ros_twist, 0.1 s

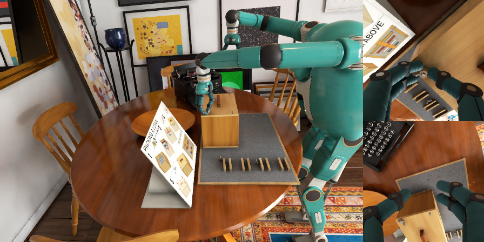R 440 -291 336, 0 -1 -100, -96 27 0, 40, tips 0 -29 145, 12 28 146, -12 28 147. L 598 121 210, 1 0 -100, -70 -71 -1, 10, tips 0 16 144, 12 -9 144, -12 -15 146. Base. Camera 567 1274 736, 12 -89 -44, -99 -8 -9

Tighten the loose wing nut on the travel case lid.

right_twist: {linear: {x: 0.000, y: 0.000, z: 0.000}, angular: {x: 0.00, y: 0.00, z: 0.00}}
right_gripper: {position: 0.040}
right_thumb: {thumb_x: 0.000, thumb_y: 0.000, thumb_z: 0.000}
right_index: {index_x: 0.000, index_y: 0.000, index_z: 0.000}
right_middle: {middle_x: 0.000, middle_y: 0.000, middle_z: 0.000}
left_twist: {linear: {x: 0.000, y: 0.000, z: 0.000}, angular: {x: 0.00, y: 0.00, z: 0.00}}
left_gripper: {position: 0.000}
left_thumb: {thumb_x: 0.000, thumb_y: 0.000, thumb_z: 0.000}
left_index: {index_x: 0.000, index_y: 0.000, index_z: 0.000}
left_middle: {middle_x: 0.000, middle_y: 0.000, middle_z: 0.000}
cmd_vel: {linear: {x: 0.000, y: 0.000}, angular: {z: 0.00}}
